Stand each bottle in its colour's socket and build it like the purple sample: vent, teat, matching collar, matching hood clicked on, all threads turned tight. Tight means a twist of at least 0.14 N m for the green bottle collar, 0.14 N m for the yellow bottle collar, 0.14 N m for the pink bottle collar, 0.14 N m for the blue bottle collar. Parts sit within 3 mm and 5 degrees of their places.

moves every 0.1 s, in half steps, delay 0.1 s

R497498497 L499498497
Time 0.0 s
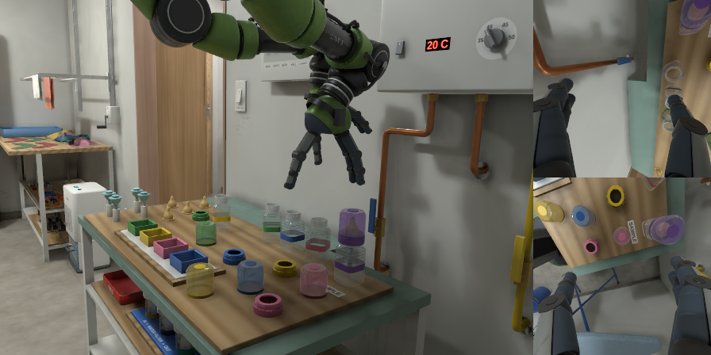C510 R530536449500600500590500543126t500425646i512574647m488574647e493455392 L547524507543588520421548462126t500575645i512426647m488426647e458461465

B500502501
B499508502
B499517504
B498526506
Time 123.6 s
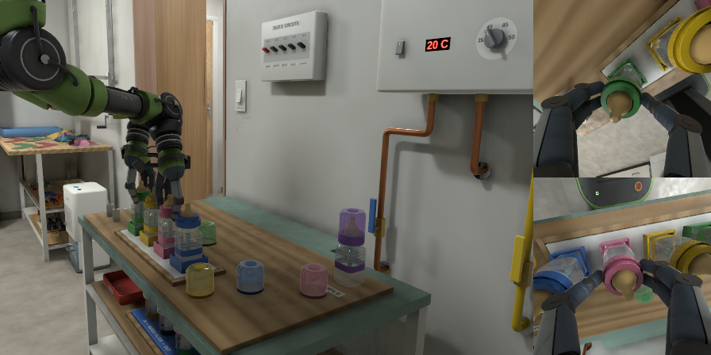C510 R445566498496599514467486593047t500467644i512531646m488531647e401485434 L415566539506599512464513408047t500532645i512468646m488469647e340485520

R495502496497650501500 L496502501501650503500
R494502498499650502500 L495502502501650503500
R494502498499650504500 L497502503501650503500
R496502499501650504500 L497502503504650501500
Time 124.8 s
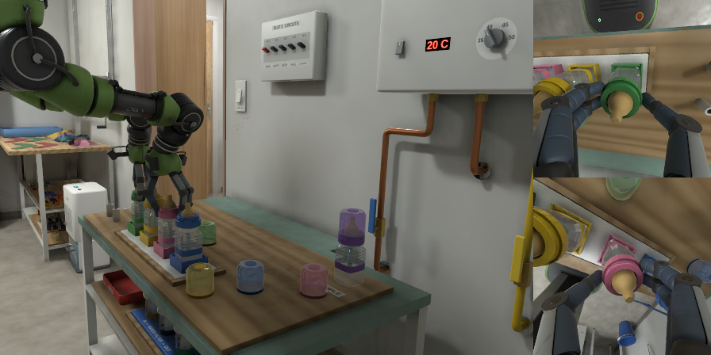C510 R444566499512599492584486448047t500467644i512531646m488531647e399485430 L415566540503599486472514595047t500532645i512468646m488469647e336485518

R500502500504652501500 L502502501503650497500
R500502500503650499500 L503502499503652497500
R500502500503648499500 L503502499503650497500
R500502500503632499500 L501502498501632496500
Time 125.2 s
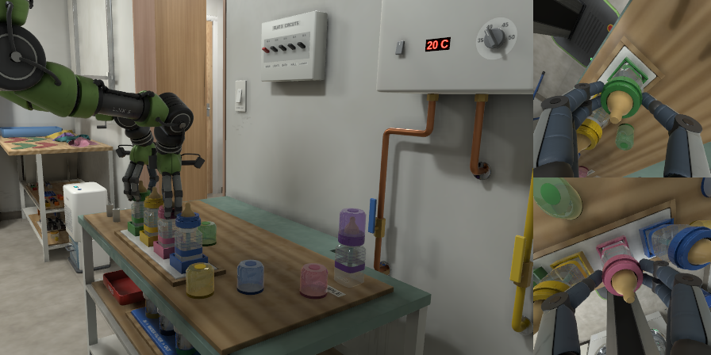C510 R445566499502599485518485403047t500467644i512531646m488531647e395485425 L415567540492599488552514584047t500532645i512468646m488469647e329485517

R501502503503610497500 L501502498501608496500
R499502502503580497500 L501502498501580496500
R500502500503554499500t500512498i500490498m500490498 L500502500501556498500t500488498i500510498m500509498
R500500500503532499500t500505499i500496499m500496499 L500498500501532498500t500495499i500504499m500504499
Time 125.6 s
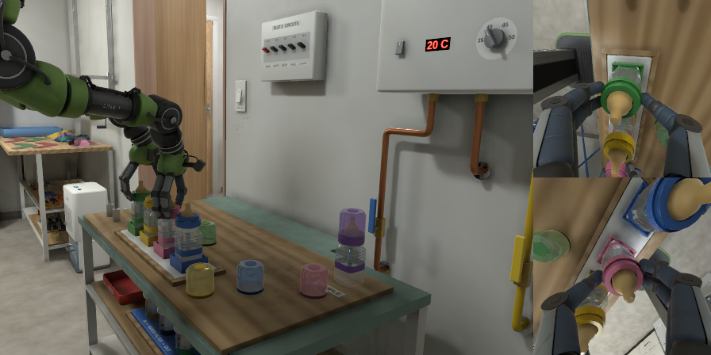C510 R445566499495599487468487406047t500467644i512531646m488531647e393485422 L416567540488599494587513548047t500532645i512468646m488469647e326485516

R500496500t500499500i500501500m500501500 L500496500t500501500i500499500m500499500
Rt500498500i500502500m500502500 Lt500502500i500498500m500498500
R498496499500500500500t500497500i500503500m500503500 L500496500500500500500t500503500i500497500m500497500
R498498499500478500500t500496500i500504500m500504500 L498498499500478500500t500504500i500496500m500496500
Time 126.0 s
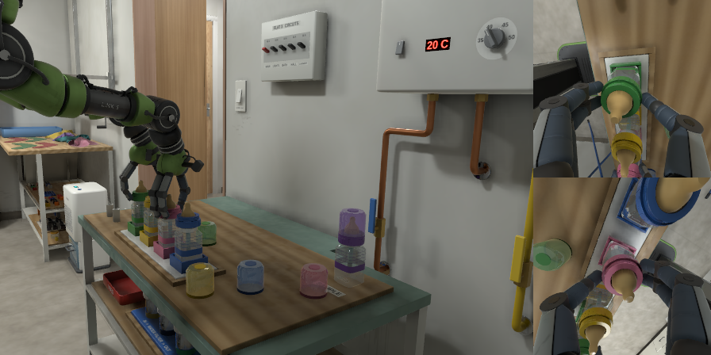C510 R445566499494599488461487409052t500465645i512533647m488533647e393485422 L416566540488599495590513542051t500535645i512466646m488467647e326485516

R496498499500448500500 L498498499500450500500
R496498499500414500500t500498500 L496498499500414500500t500502500i500498500m500497500
R496498501501386498500i500502500m500502500 L497498501500386500500
R497498501503370499500t500500501 L499498502501370498500
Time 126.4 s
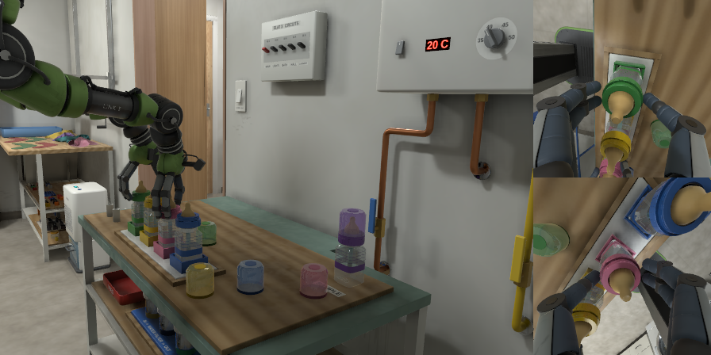C510 R444566498499599486498486401058t500462645i512536646m488536647e393485423 L415566540490599490567514572057t500538645i512463646m488463647e327485516

R497498501502362501500 L499498504503362499500t500501501
R497500501502358501500m500501500 L497500501503358499500
R496500501502356501500 L497498501502358501500
R496498499502356501500 L497500501502358501500
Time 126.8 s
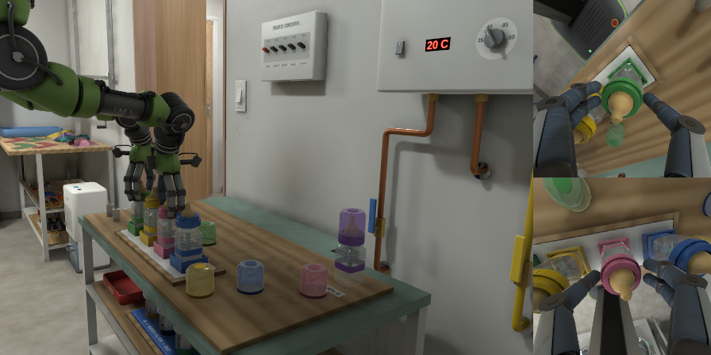C510 R444566498510599490568486428059t500461645i512537646m488537647e397485428 L415566540500599486498514599058t500539646i512463646m488463647e333485518

R496498499501358503500 L497498501502358501500
R497498497499358502500 L496500499501358503500
R497498497499358502500 L496498499501358503500
R497498497499358502500 L496498499499360502500
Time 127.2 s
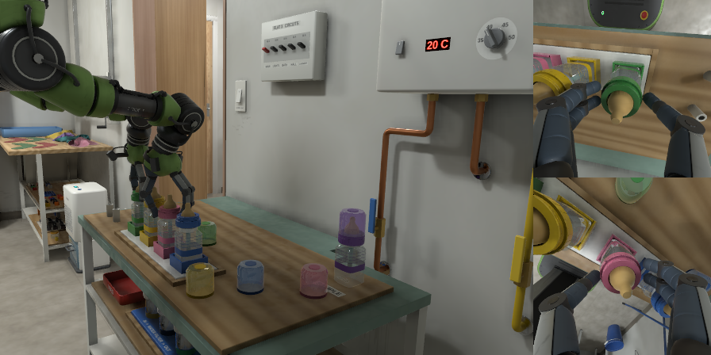C510 R444566498514599500599486498059t500462645i512537646m488537647e402485433 L415566540510599491428514568058t500539646i512463646m488463647e340485519

R497498497497358501500 L494498498499360502500
R499498497497358501500 L497498497499360502500
R499498497498358499500 L497498497499358502500
R499498497500358500500 L499498497499358502500
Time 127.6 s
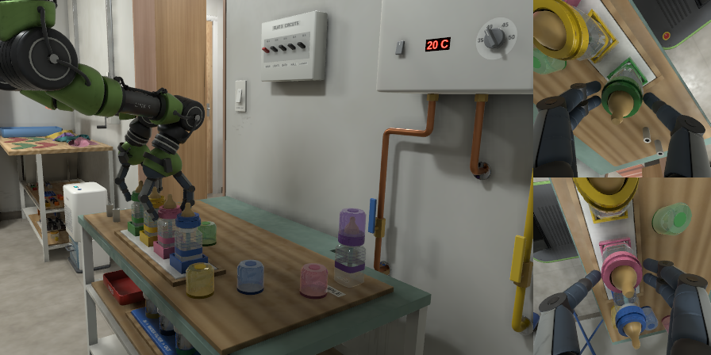C510 R445566498510599509571486569059t500462645i512537646m488537647e404485437 L415566540514599500401514498058t500539646i512463646m488463647e344485520

R499498497500358500500 L497498497499358502500
R499498497497358501500 L497498497499358502500
R501500498498360499500 L497498497499360502500
R501500496498376499500 L499498496499376502500
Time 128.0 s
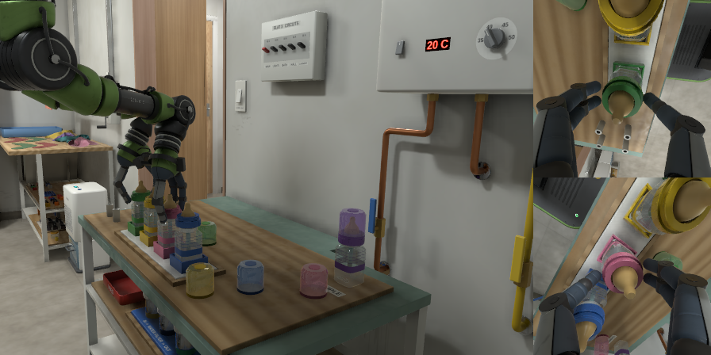C510 R445566498500599514502486599059t500462645i512537646m488537647e402485437 L415566540509599510431513428058t500539646i512463646m488463647e343485521

R499500496498396499500 L499498497498398499500
R499498497498424499500 L499500497498426499500
R499498497498448499500t500503500i500497500m500497500 L497500497498448499500t500497500i500503500m500503500
R498500499500470500500t500505500i500495500m500495500 L499500497500470500500t500495500i500505500m500505500
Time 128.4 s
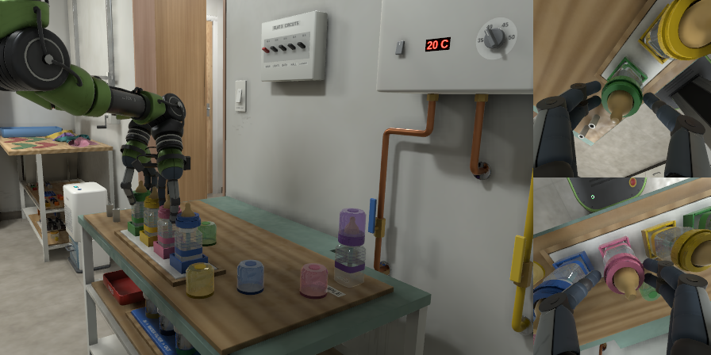C510 R445566498494599512455487588058t500462646i512537646m488537647e401485434 L415566539503599512473512405058t500538646i512463646m488463647e340485520

Rt500505500m500495500 Lt500495500m500505500
Rt500505500i500495500m500495500 Lt500495500i500505500m500505500
R499500497t500502500i500495500m500495500 L498500499t500495500i500505500m500505500
Rt500503500i500498500m500497500 Lt500497499i500501500m500502499
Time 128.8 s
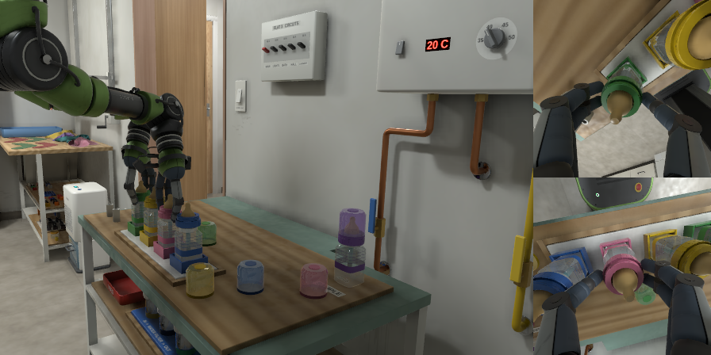C510 R445566498493599511449487585050t500466646i512533647m488533647e400485434 L415566539503599512479513403049t500534646i512468647m488467647e340485520

Rt500509498i500494499m500494499 Lt500492498i500505499m500506499
Rt500515496i500490498m500490498 Lt500486496i500510498m500510498
Rt500516495i500488497m500488497 Lt500484496i500512498m500512498
R498500499501512498500t500516496i500487497m500487497 L498500499500512500500t500484496i500513497m500513497
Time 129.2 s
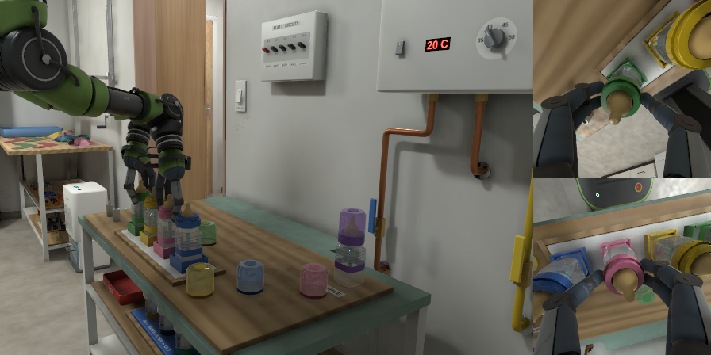C510 R445566498493599511449487585047t500468645i512532647m488533647e400485433 L415566539503599512479513403047t500532645i512468646m488468647e339485520

R498500499501536498500m500486497 L498500499500536500500
R496500499500568500500 L498500499500566500500m500513497
R496500499500598500500 L497500501500598500500i500512498
R496500499499620502500 L497500501500620500500
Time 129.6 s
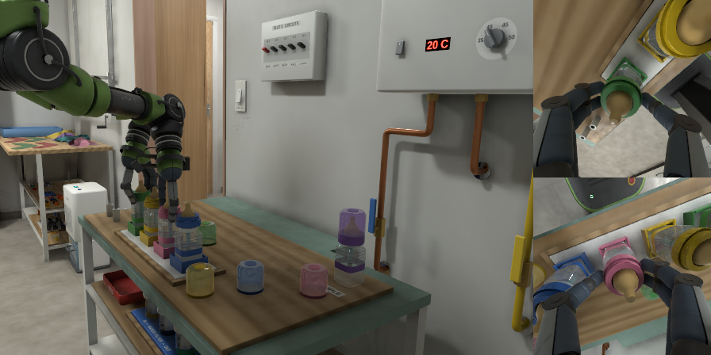C510 R444566498497599513477486596047t500468645i512532646m488532647e401485435 L415567539506599511452513413047t500532645i512468646m488468646e342485521

R496500499499632502500 L497500501500632500500
R496500499499638502500 L497500501500636500500
R496500499500640500500 L497500501500638500500
R498500499498640499500 L497500501502638501500
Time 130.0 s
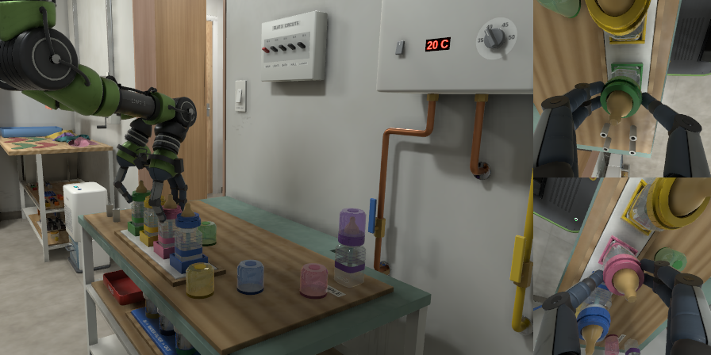C510 R444567498507599512548486587047t500468645i512532646m488532647e403485437 L415567540513599504406513468047t500532645i512468646m488468646e344485521

R497500501499640502500 L497500501502640501500
R497500501499640502500 L499500502502640501500
R497500501500640500500 L499500502502640501500
R500500500500640500500 L499500502502638501500
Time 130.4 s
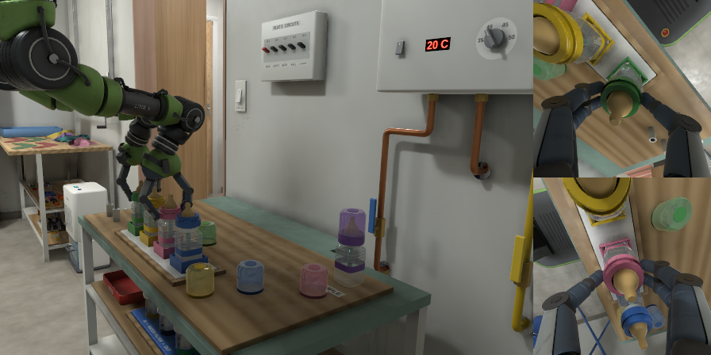C510 R444567499513599503595487529047t500468645i512532646m488532647e403485436 L415567540512599494411514543047t500532645i512468646m488468646e343485520

R500500500502640501500 L500500500502638501500
R500500500502640501500 L500500500502638501500
R500500500502640501500 L500500500502640501500
R500500500500640500500 L500500500502640501500
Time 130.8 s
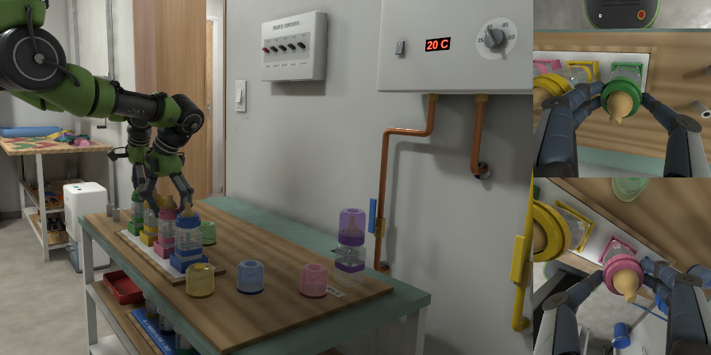C510 R444567499511599493588487454047t500468645i512532646m488532647e400485431 L415567540504599487466514593047t500532645i512468646m488468646e337485518

R502500501501640498500 L500500500502640501500
R502500501501634498500 L501500498503632499500
R503500499501622498500 L501500498501620498500
R503500499501604498500 L501498498501602498500
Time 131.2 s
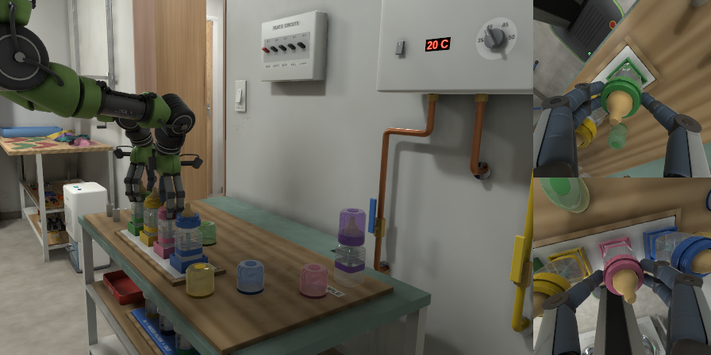C510 R444567499503599487534487407047t500468645i512532646m488532647e395485426 L416567540494599488538513592047t500532645i512468646m488468646e330485517

R501500498501584496500 L500498500501584498500
R501500498501566496500 L500498500501566498500
R501500498501550496500 L498498499501550498500
R501500498499536497500 L498498499501536498500
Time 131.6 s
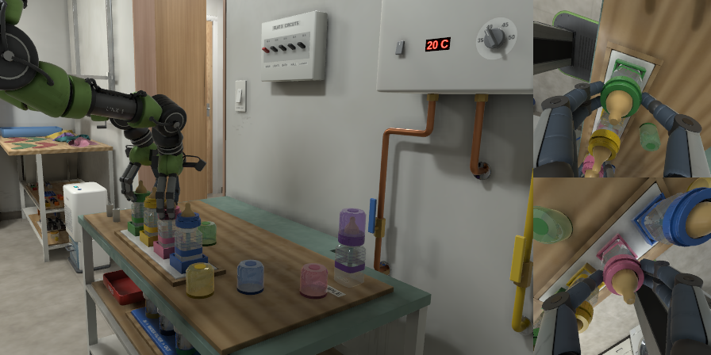C510 R444567499498599488494487401047t500468645i512531646m488532647e393485423 L416567540490599491571513569047t500532645i512468646m488468646e327485516

hold
hold
hold
hold
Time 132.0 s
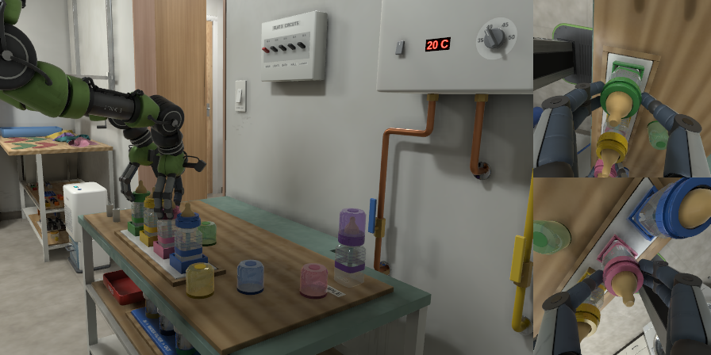C510 R445567499497599487486487402046t500468645i512530646m488532647e393485423 L415567540490599492576513564046t500532645i512469646m488468646e326485516

hold
R499498497t500508498i500495499m500492498 Lt500487497m500512498
Rt500501500i500499500m500499500 Lt500491498i500508498m500508498
R499496497t500499500i500501500m500501500 Lt500497500i500503500m500503500
R499490497t500498500i500503500m500503500 L499496497t500501500i500499500m500499500
R499468497t500497500i500504500m500504500 Lt500502500i500498500m500498500
R501440498t500500499i500501500m500501500 L499490497t500503500i500497500m500497500
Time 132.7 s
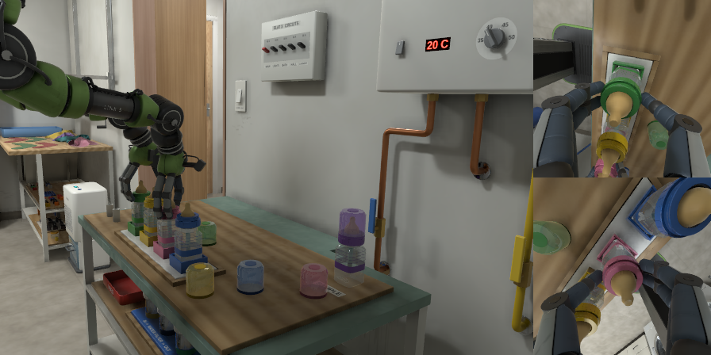C510 R444566499497599487485487402051t500465645i512532646m488535647e393485422 L415567540490599492576513563049t500534645i512468647m488467647e326485516

R499416497500490500500t500495500i500506500m500505500 L499468497t500503500i500496500m500496500
R499404497500472500500m500504500 L498440499500500500500t500503500i500496500
R500422494502436501500t500495501i500506501m500503500 L498416499500488500500t500504500i500495500m500496500
R503448491502402501500 L498406499500470500500t500504500
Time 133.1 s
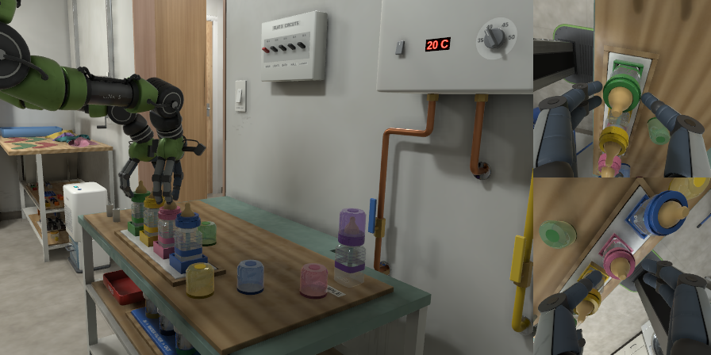C510 R445553499499599487493487401060t500461645i512537646m488539647e392485421 L416561540490599492577512563056t500537645i512464647m488463647e324485516

R506472487502378501500 L499424496500436500500
R509484486504368501500 L503448491502402501500
R510488484504364501500 L506472487503378499500
R512490485505364504500 L509482486504366499500
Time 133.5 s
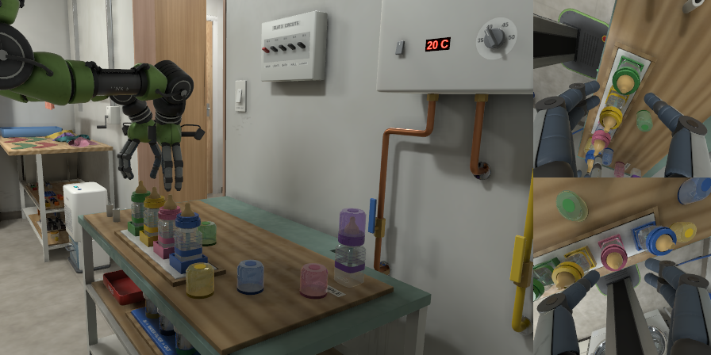C510 R446548497506599490554488417063t500460645i512540647m488539647e394485425 L416550539494599489549513586062t500540645i512461647m488461647e326485517

R517494487504362501500 L512488485504362499500
R525496494506364496500 L513490481504362499500
R542500512510366484500 L519494481503362499500
R558502533514368471500 L529496483502362494500
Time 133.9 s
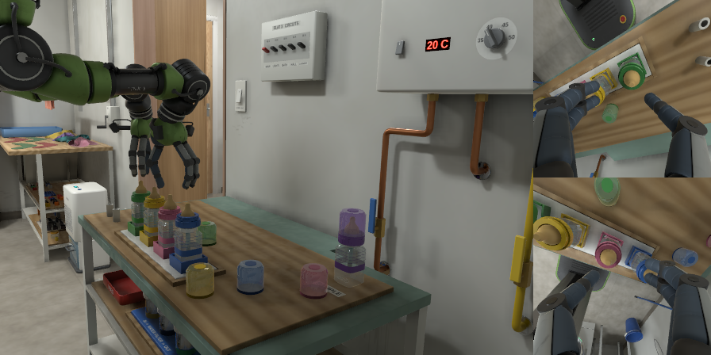C510 R450548495512599500596488477063t500460645i512540647m488539647e400485431 L418548536503599489476511597062t500540645i512461647m488461647e336485518

R563504539514368465500 L558498486497364484500
R558502533508370465500 L582502490493366470500
R543502517498372468500 L588504490488368466500
R528500503490374473500 L577504491483368469500
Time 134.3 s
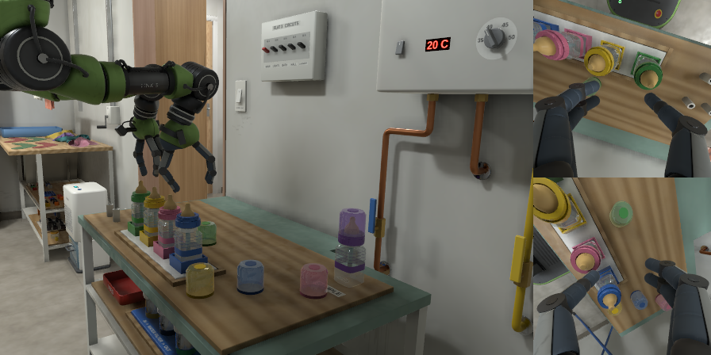C510 R460548501523595520585470544063t500460645i512540647m488539647e403485435 L428548534520598496418519555062t500540645i512461647m488461647e347484519

R512500485482374479500 L555502487478370478500
R498498470473374486500 L533500484475372487500
R482496447463374496500 L510498482473372499500
R470494433457374502500 L491496478471372509500
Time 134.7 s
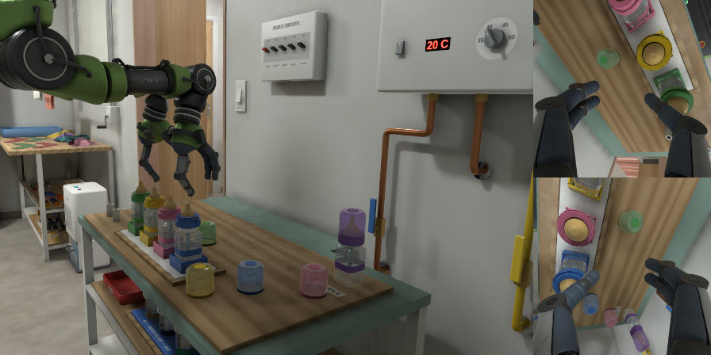C510 R462549499517595526532470590063t500459645i512540647m488539647e403485434 L438549532532595504407532485062t500540645i512461647m488461647e351484520

R462492421455372508500 L464494475471372522500
R462492421456370510500 L447492469472370533500
R474494434466368505500 L439492468473370535500
R491498452478366501500 L445492468476368532500
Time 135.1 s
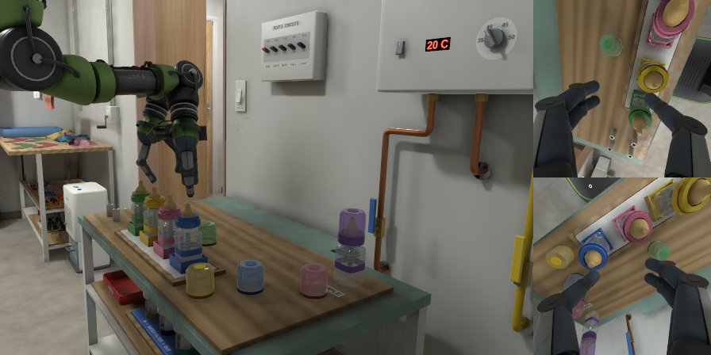C510 R457548487501600509464492593063t500459645i512540647m488539647e398485428 L433548528516598508438516423062t500540645i512461647m488461647e349484521

R505502468490364499500 L466496471482366521500
R510502476495364496500 L486500474487364513500
R511504481498364495500 L502502475492362504500
R508504482500364494500 L508504477494362500500
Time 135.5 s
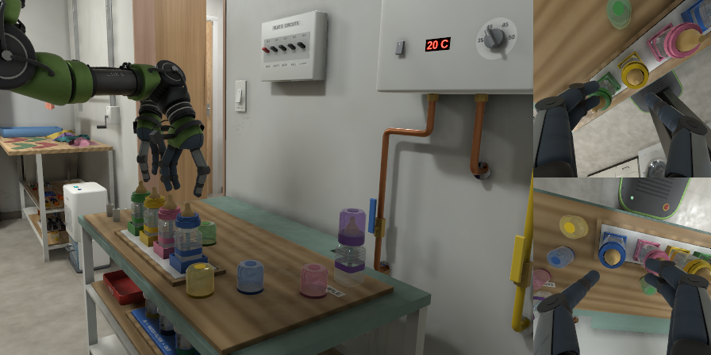C510 R457548482497600501410496544063t500459645i512540647m488539647e390485419 L427548524500600504506504400062t500540645i512461647m488461647e341485520

R508506484500372494500 L509504480494362498500
R506506487502384494500 L508506482497362497500
R505506491502406494500 L510506484498370495500
R506504496502430494500 L509506486498384493500
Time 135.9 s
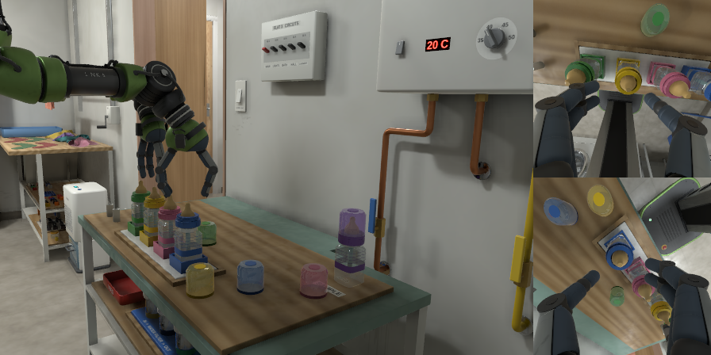C510 R458549479498600499403498476063t500459645i512540647m488539647e383483413 L429549521497600501574503433062t500540645i512461647m488461647e332485517

R503504497501454496500 L508506490498406493500
R503502499501474498500 L503506492499428496500
L501504496499454496500
R498500499 L499502497501472498500
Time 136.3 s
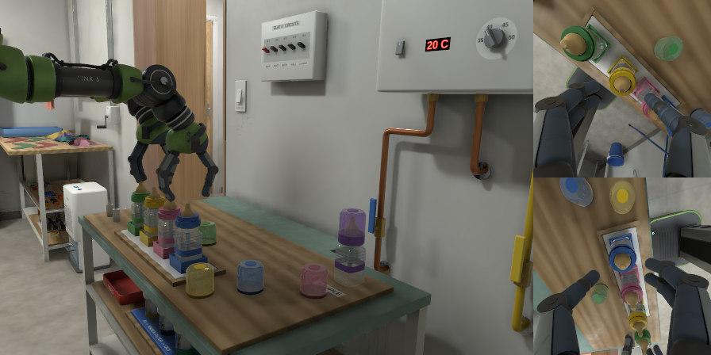C510 R459550479500600500412500452063t500459645i512540647m488539647e381483413 L430550520500600500597500478062t500540645i512461647m488461647e327485517

R498498499502498501500
hold
hold
hold
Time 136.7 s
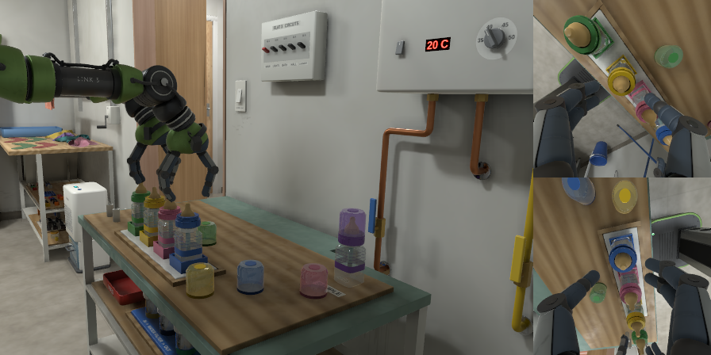C510 R459550479500600500413500450063t500459645i512540647m488539647e381483413 L430550520500600500599500486062t500540645i512461647m488461647e327485517

hold
R498532499492500510500 L500530500500500506500
R500560500486500521500 L501558498502502513500
R502576501485500525500 L503574499502502513500
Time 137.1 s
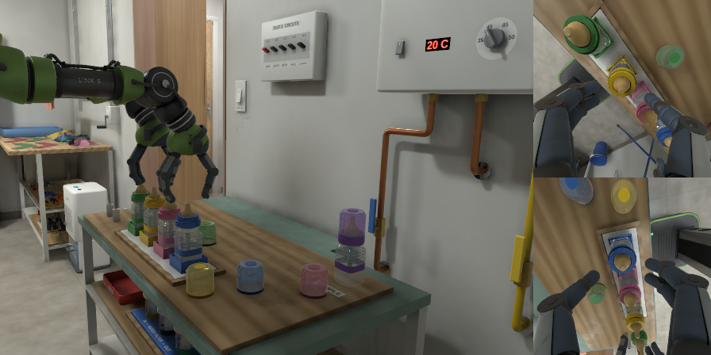C510 R459554479495600497413495450063t500460645i512540647m488539647e383483415 L430554519497600500599503486062t500540645i512461647m488461647e329485517

R502572501489500519500 L502570501502500511500
R500554500 L500554500
R498536499t500504500i500496500m500496500 L498536499t500496500i500504500m500504500
R496520499t500505500i500495500m500495500 L496520499500500500500t500495500i500505500m500505500
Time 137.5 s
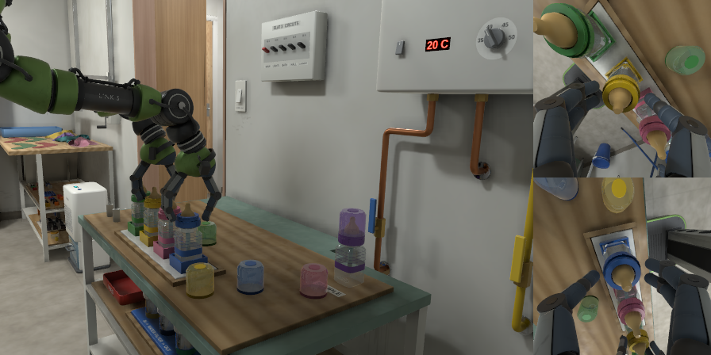C510 R460564479487599492414485451062t500460645i512539647m488539647e388485420 L431564520492600501599508486061t500540645i512461647m488461647e334485518

R496510499500500500500t500505500 Li500505500m500505500
Rt500505500i500495500m500495500 Lt500495500i500505500m500505500
Rt500505500i500495500m500495500 Lt500495500i500505500m500505500
Rt500505500i500495500m500494500 Lt500495500i500505500m500505500
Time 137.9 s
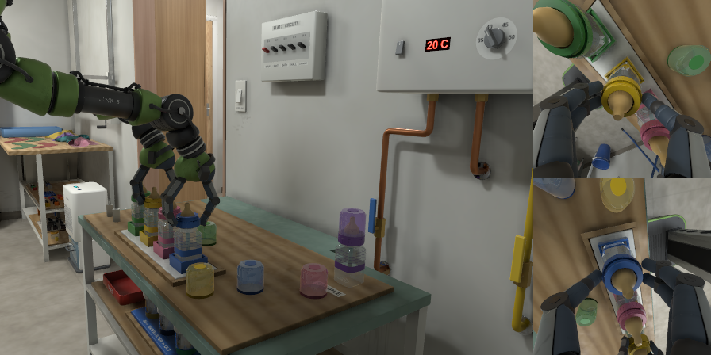C510 R459565479487599492414485451051t500466645i512533647m488533647e388485420 L430565520492600501599508486050t500534645i512467647m488467647e334485518

R500500500500504500500t500499500i500494500m500499500 L498500499500504500500t500501500i500505500m500501500
R499502497500528500500t500503499i500498499m500497499 L498502499500528500500t500495499i500504499m500504499
R499502497500556500500t500509498i500494498m500493498 L497504497500558500500t500489498i500508498m500509498
R497502497500592500500t500516496i500491497m500489497 L496504499500592500500t500483496i500511497m500512497
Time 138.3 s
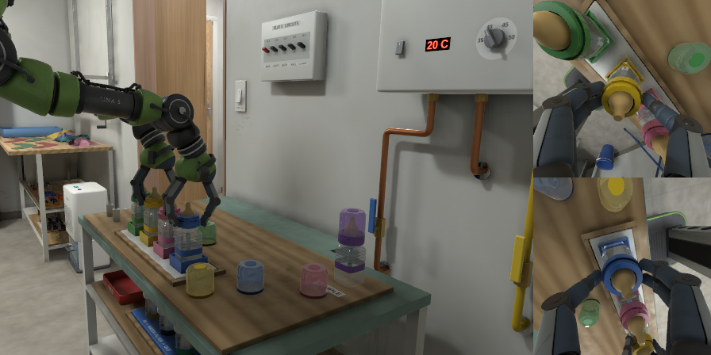C510 R459566479486599494409484462049t500466645i512531647m488532647e389485421 L430565520492600502596508474048t500533645i512469647m488468646e335485518

R499502497500616500500t500517496i500489497m500488497 L497502497500618500500
R499502496498634499500i500489498 L497502497498636499500i500511498m500512498
R499502496498644499500m500488498 L499502497498646499500
R497500497498648499500 L498502499498650499500
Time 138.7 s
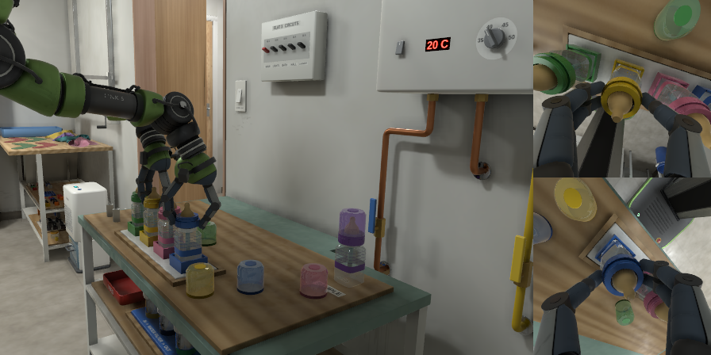C510 R459566478484599504405484527047t500467645i512531646m488532646e392485422 L430566519495600507558509419046t500532645i512469646m488468646e340485519

R497500497498650499500 L496502499498650499500
R497500497500650500500 L496502499498650499500
R497502497500650500500 L496502501497650501500
R494502498499650502500 L496502501499652502500
